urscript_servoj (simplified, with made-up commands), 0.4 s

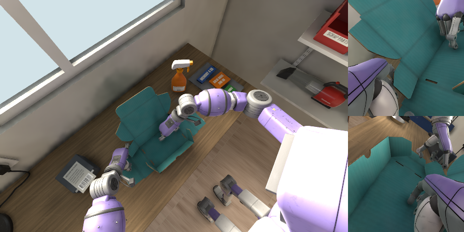R joints 105 21 -78 80 91 -60 -33, 546 53 811, 1 -1 -100, 9 100 -1, 41, tips 15 8 117, 15 85 118, 6 43 74, -10 40 66. L joints 105 66 -83 92 99 -42 -13, 572 267 820, -1 -16 -99, -83 55 -8, 30, tips 16 -16 107, 16 -79 107, 6 -44 74, -10 -40 66. Torso joints 327. Base. Camera 359 191 1577, 30 -27 -92, -64 -77 1
right: servoj([1.8333, 0.3652, -1.3611, 1.3948, 1.5920, -1.0500, -0.5764])
right: rq_move(146)
right: set_thumb([0.015, 0.008, 0.117])
right: set_index([0.015, 0.085, 0.118])
right: set_middle([0.006, 0.043, 0.074])
right: set_ring([-0.010, 0.040, 0.066])
left: servoj([1.8396, 1.1555, -1.4411, 1.6107, 1.7297, -0.7309, -0.2312])
left: rq_move(175)
left: set_thumb([0.016, -0.016, 0.107])
left: set_index([0.016, -0.079, 0.107])
left: set_middle([0.006, -0.044, 0.074])
left: set_ring([-0.010, -0.040, 0.066])
set_torso([0.327])
set_base([0.000, 0.000, 0.0000])

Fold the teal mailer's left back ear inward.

right: servoj([1.8154, 0.3577, -1.3711, 1.3747, 1.5884, -1.0424, -0.5912])
right: rq_move(145)
right: set_thumb([0.016, 0.011, 0.118])
right: set_index([0.014, 0.089, 0.119])
left: servoj([1.8566, 1.0734, -1.3960, 1.5226, 1.9597, -0.9903, -0.4915])
left: set_thumb([0.016, -0.015, 0.107])
left: set_index([0.016, -0.078, 0.107])
set_base([0.000, 0.000, 0.0001])
